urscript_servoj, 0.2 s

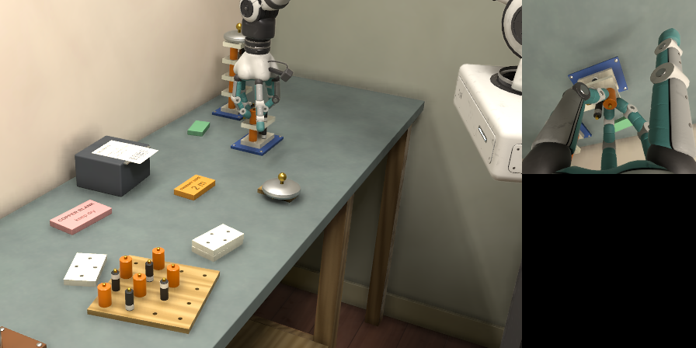R joints 43 62 69 0 49 -37, 543 -452 91, 0 -1 -100, 100 -10 0, 13, tips 0 -14 144, 100 -32 140, 9 13 145, -8 12 144, -89 -29 145. Torso joints 779. Camera 437 1116 673, 5 -90 -43, -100 -8 5
servoj([0.7497, 1.0839, 1.1988, -0.0071, 0.8568, -0.6470])
rq_move(233)
set_thumb([0.000, -0.014, 0.144])
set_index([0.100, -0.032, 0.140])
set_middle([0.009, 0.013, 0.145])
set_ring([-0.008, 0.012, 0.144])
set_little([-0.089, -0.029, 0.145])
set_torso([0.779])

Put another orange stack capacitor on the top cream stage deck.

servoj([0.7490, 1.0890, 1.1937, -0.0084, 0.8670, -0.6456])
rq_move(255)
set_thumb([0.000, 0.008, 0.130])
set_index([0.099, -0.032, 0.141])
set_middle([-0.003, -0.004, 0.132])
set_ring([0.003, -0.004, 0.132])
set_little([-0.090, -0.029, 0.145])
set_torso([0.778])
